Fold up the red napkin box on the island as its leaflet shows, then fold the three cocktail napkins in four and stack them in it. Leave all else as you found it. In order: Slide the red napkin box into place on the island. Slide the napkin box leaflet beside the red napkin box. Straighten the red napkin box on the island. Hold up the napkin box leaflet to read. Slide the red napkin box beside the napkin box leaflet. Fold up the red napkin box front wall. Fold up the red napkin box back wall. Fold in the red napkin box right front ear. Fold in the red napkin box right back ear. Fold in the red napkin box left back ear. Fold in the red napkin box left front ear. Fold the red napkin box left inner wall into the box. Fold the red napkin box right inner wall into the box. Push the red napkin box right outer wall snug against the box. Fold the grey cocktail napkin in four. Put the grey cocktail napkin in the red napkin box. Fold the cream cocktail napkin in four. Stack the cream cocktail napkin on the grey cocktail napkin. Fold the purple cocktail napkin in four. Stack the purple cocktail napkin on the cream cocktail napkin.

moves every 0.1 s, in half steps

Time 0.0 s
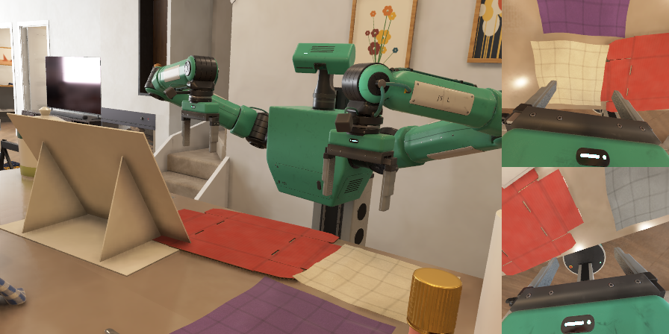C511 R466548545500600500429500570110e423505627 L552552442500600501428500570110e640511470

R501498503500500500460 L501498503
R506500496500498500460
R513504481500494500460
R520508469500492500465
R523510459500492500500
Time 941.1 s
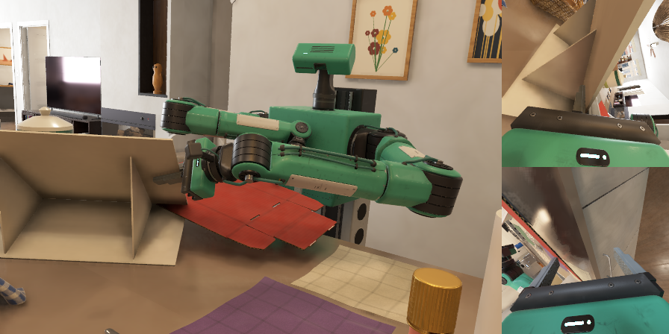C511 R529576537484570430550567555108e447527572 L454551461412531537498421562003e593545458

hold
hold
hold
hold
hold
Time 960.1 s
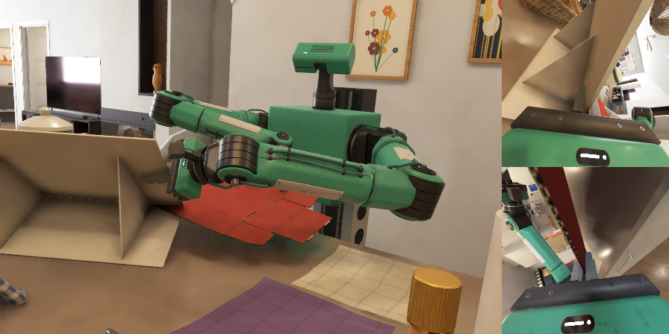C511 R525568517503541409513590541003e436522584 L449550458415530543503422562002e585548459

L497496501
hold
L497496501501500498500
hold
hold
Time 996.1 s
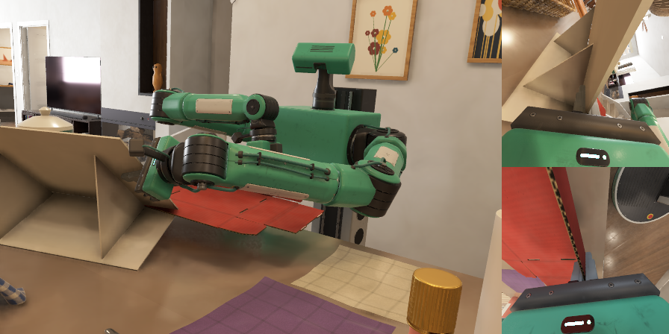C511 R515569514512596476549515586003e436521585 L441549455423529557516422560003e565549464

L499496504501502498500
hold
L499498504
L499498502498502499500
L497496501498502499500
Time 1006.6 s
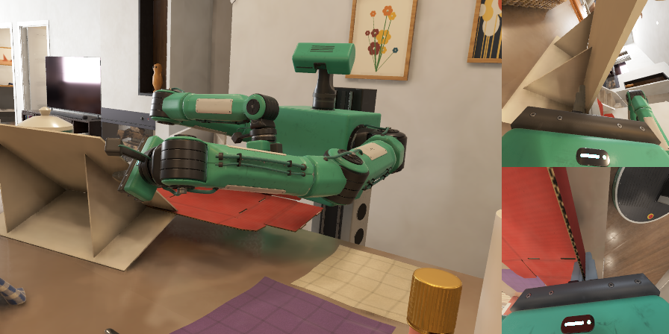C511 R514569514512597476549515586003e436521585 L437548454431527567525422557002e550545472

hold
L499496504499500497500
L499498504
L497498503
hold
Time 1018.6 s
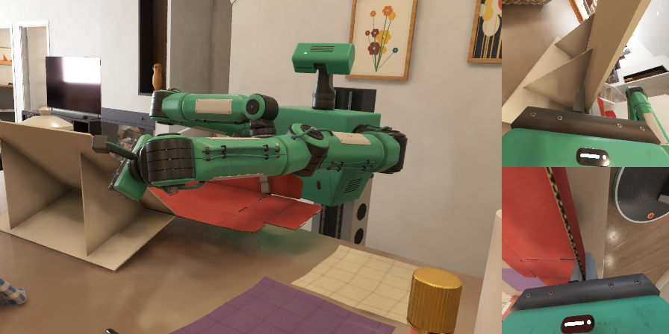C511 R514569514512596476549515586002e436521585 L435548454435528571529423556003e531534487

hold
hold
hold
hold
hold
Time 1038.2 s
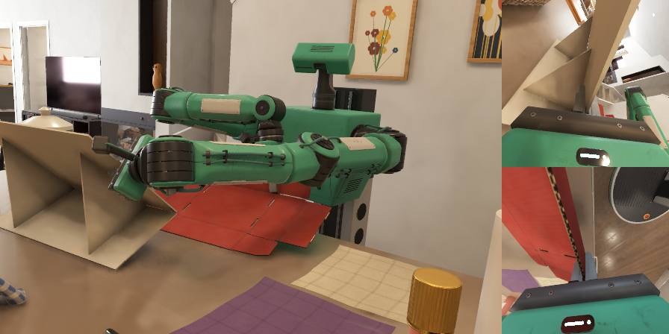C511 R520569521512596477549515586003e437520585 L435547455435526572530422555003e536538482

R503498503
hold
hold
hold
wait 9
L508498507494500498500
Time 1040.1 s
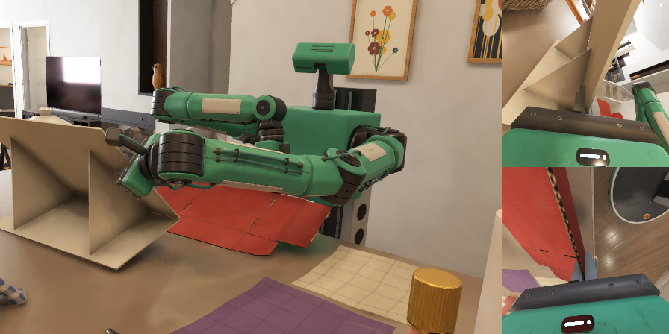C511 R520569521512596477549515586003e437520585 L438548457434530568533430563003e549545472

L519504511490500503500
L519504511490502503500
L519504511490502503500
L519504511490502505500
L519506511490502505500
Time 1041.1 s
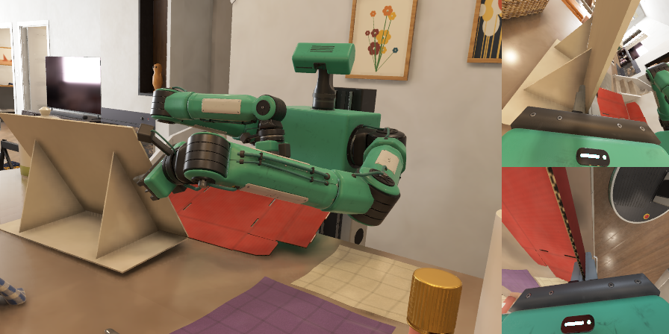C511 R520569521512596477549515586003e437520585 L446552460431536563540446574003e565553465

L510504508495502502500
L510504508
hold
hold
hold
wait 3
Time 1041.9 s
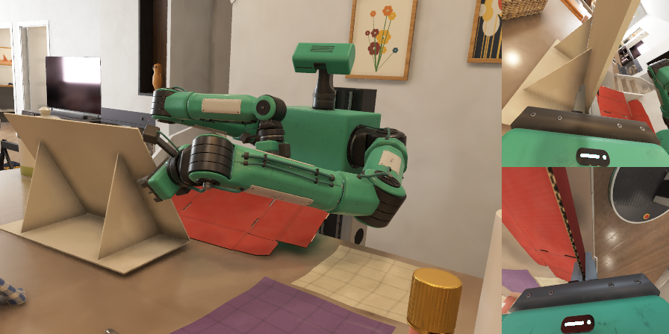C511 R520569521512596477549515586003e437520585 L448553461431536563542448575003e568554464

L502500507
hold
hold
hold
L502500505
L502504505
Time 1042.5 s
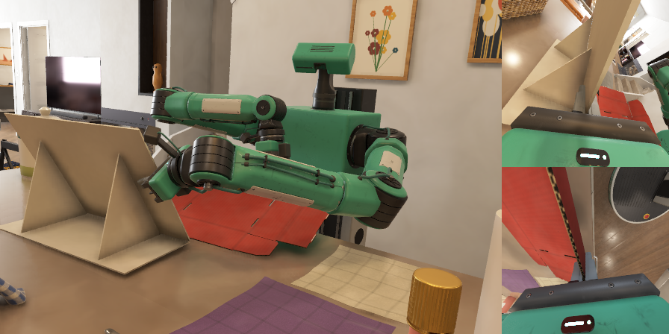C511 R520569521512596477549515586003e437520585 L448554461431535563542449575003e569554464

L502506505
L502506505501502498500
L502506505
L502506505501500498500
hold
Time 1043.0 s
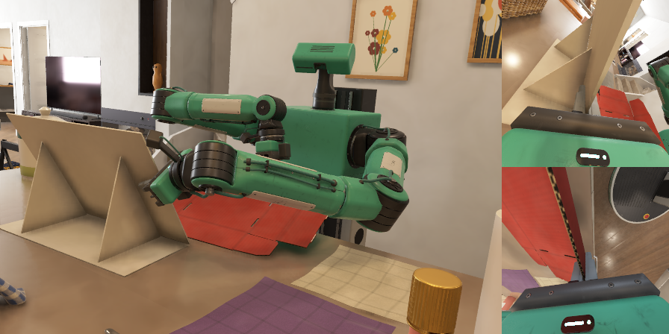C511 R520569521512596477549515586003e437520585 L448555461430535563542449575003e570556464

hold
hold
L501498503501502498500
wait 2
L501498504
L501498504500498500540
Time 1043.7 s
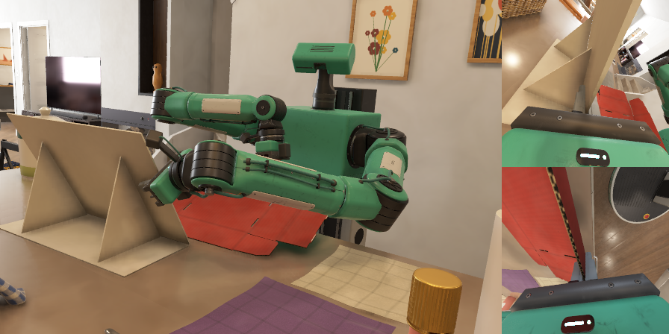C511 R520569521512596477549515586003e437520585 L448555461431535563543449575003e569556464

R501502503 L501498504500498500540
R504506499501502498500 L501498503500500500540
R508508496503502497500 L511494493500500500527
R510510495503502497500 L526488480500500500515
R512512496 L539484469
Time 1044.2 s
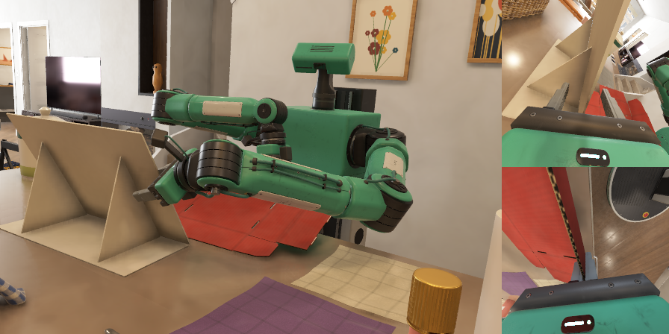C511 R522572520513597478551513585003e438522583 L452554458430535563542449575064e571556463

R512514496501502498500 L539480467500500500506
R510514495 L539478469
R510514495503502499500 L536480470500500500509
R511516493503502499500 L538486476492504493500e510474495
R511518493501502498500 L543492481478508484508e506454494
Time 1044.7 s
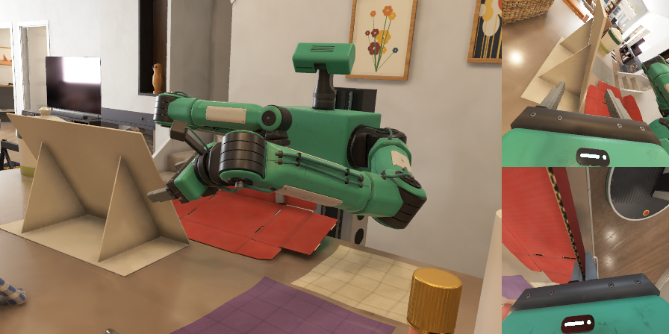C511 R525576517513597479553511584003e440524580 L462550449433540562542451576086e577553461

R510518495501502498500 L546500495469512478500e508450494
R510516497503502497500 L550512509470514477508
R510516495503502497500 L553520517470514477500
R510516495 L551526524468512476508
R510514497501502498500 L549528530468512476500
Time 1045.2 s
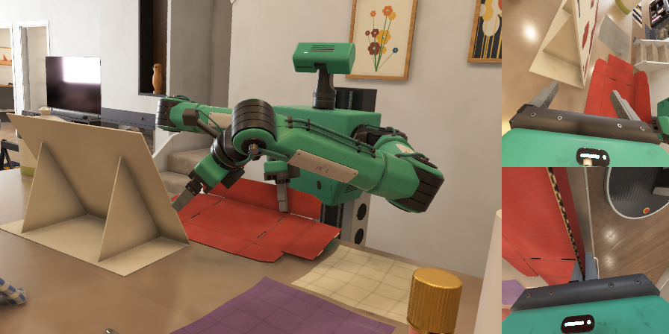C511 R527581515513597480554509583003e442526577 L476555453451569554542464583103e584543459

R507514498503502497500 L547530536470514477508
R505512498503502497500 L546534538470514477500
R505510498503502497500 L542536536470514477500
R503506499508502494500 L540536536470512477500e509480499
R500502500517500487500 L537540539470514477500e506480500
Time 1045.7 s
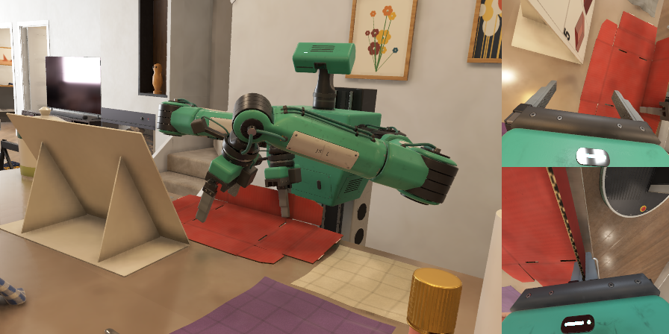C511 R528584514516598485556503583003e443529575 L487565462474589536546479586110e590539458

R498500499522500485500 L535540538470514477500
R496500499523500483500 L532542535470512477500
R497500497522500485500 L529544532470512477500
R498498499521500484500 L525544530470514477500
R498498499517500487500 L520542528474512478500
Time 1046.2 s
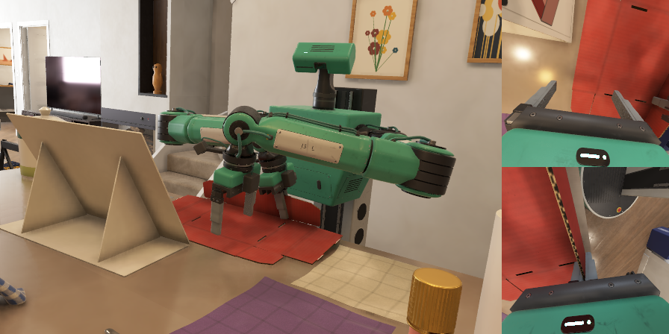C511 R527584513530595505555479581003e444536574 L495577470497599512554491584110e589536458

R497500501514500490500 L512542526480508484500
R499500502509500493500 L505542521488504492500
L500540517495502496500
L498528512
R501498503
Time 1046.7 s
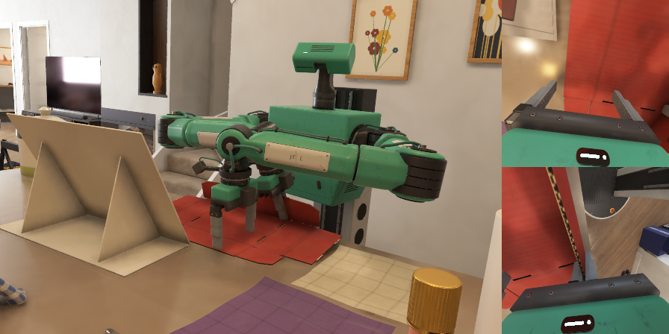C511 R527584513533594510554473580002e444538573 L496586474503600505556494583110e585538459

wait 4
L499498502
hold
L499498502
hold
hold
R501504503
R501512503
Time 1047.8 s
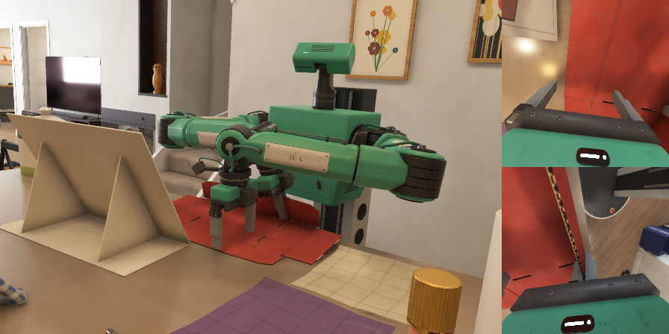C511 R527584513533594510554473580002e444539573 L496586474503600505556494583110e585539459

R501514504
R499512504501500498528
R499508504
hold
hold
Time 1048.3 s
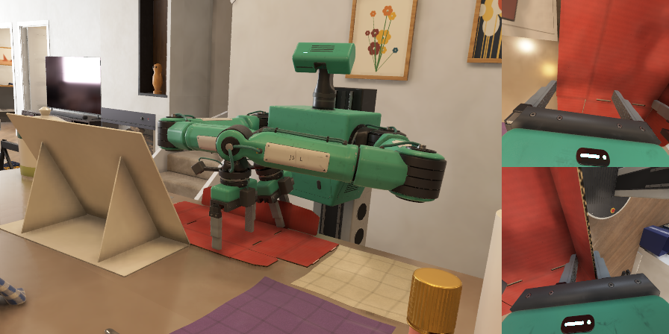C511 R527587513533594510554473580031e444540573 L495586474503600505556494583110e585539459

R501498503500500500497
hold
hold
hold
R499498502500500500521
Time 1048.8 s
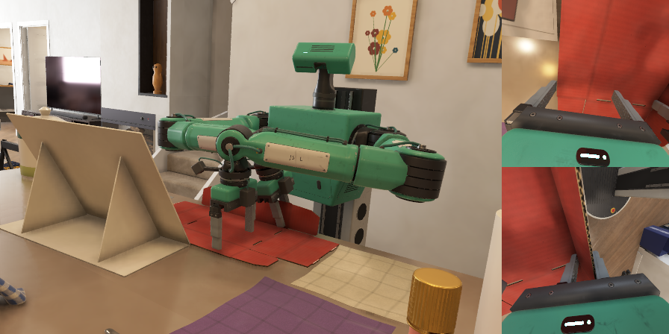C511 R527587513533594509554473580032e444540573 L496586474503600505556494583110e585539459

R496500501498500506500
R491504501497498514513 L501502504e497494501
R489506500496498518500 Le500498500
R488506498495498520505 L499504502
R486504497493498519500
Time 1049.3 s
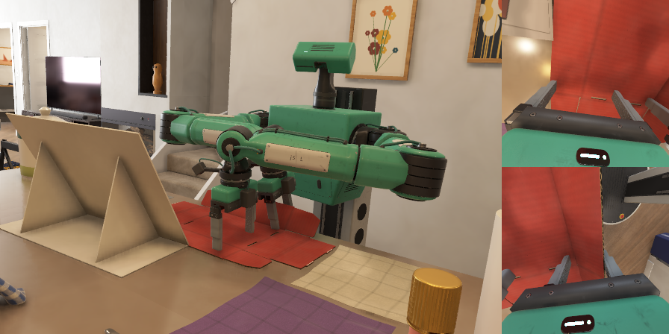C511 R525588512520598506556483581060e446535572 L496587474503600505556494583110e585538459

R488504498494498517506 L499504504
R487504500496498518500 L501502504
R490502499496498518505 L501504504
R492502499493498519500 L501502504
R492500499494498517500 L501502504
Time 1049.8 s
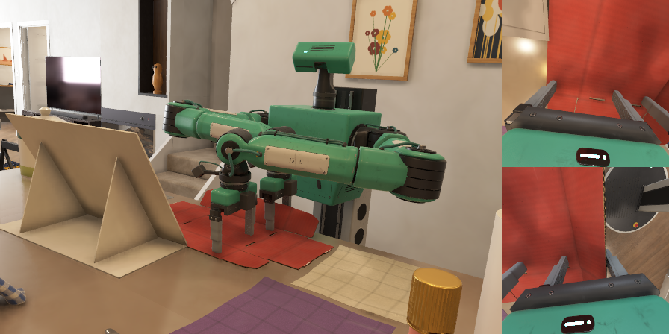C511 R522589511504600501556497583070e449529570 L496589474503600505556494583110e585539459

R493498502
R497498503499500504500
hold
R501498503
hold
R501504503
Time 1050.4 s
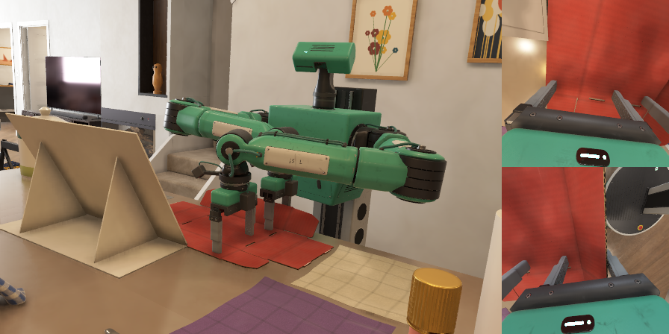C511 R522589511501600500556499583070e450527569 L496589474503600505556494583110e585539459

R501512503
R501516504
R501518504
hold
hold
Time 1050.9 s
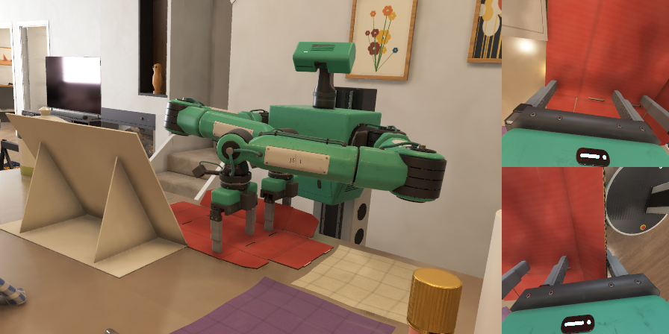C511 R522590511499600498556502583070e450527569 L496589474503600505556494583110e585539459

hold
hold
R501518504 L499500502
R501520504 L499502502
L499504502
hold
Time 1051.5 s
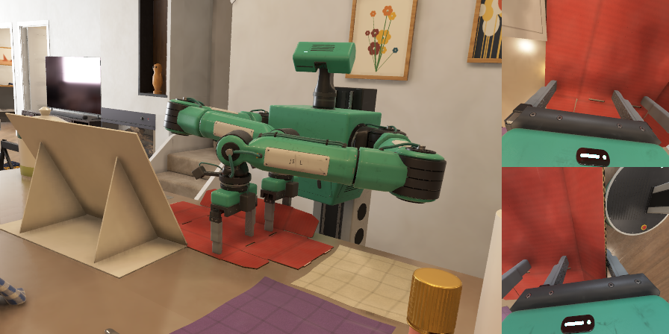C511 R522590511499600498556503583070e450527569 L496589474503600504556494583110e585539459

L499504502
L500500500
hold
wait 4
L499496502
L496492501
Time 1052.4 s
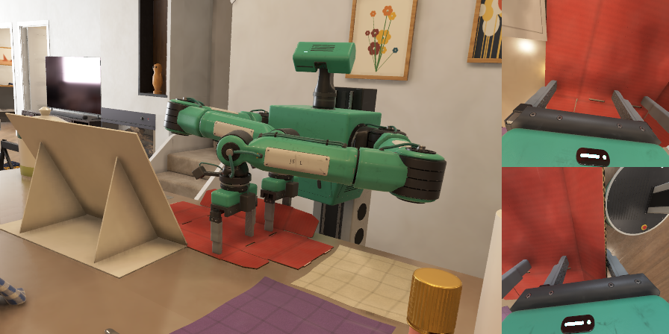C511 R522590511499600497556503583070e450527569 L496589474503600504556494583110e585540459

L476490496503506499500
L457494489503510499500
L460500486
L475504487
R501520504 L490506492
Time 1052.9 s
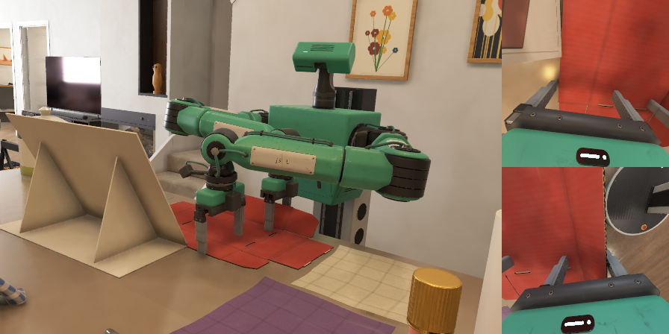C511 R522590511499600498556503583070e450527569 L488589472504600506559493580110e578540460

L496508499
L503506503
L506502508
L507500511
L507498511
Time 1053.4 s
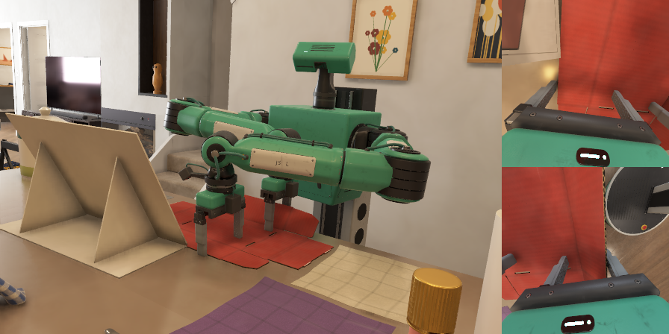C511 R522590511499600498556503583070e450527569 L489590472504600505559493580110e578540460

hold
L504498506
L502494505
L502490505503500497494
L501484503
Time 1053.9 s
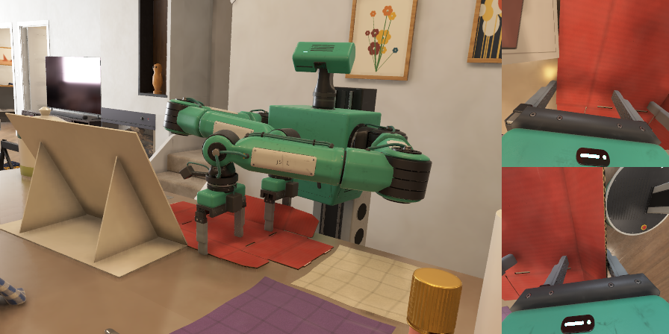C511 R522590511499600498556503583069e450527569 L489589472504600505559493580107e579540460

L502482505506502496493
L502478505
L504476508506500496492
L504474508506500494500
L505476510506500494491
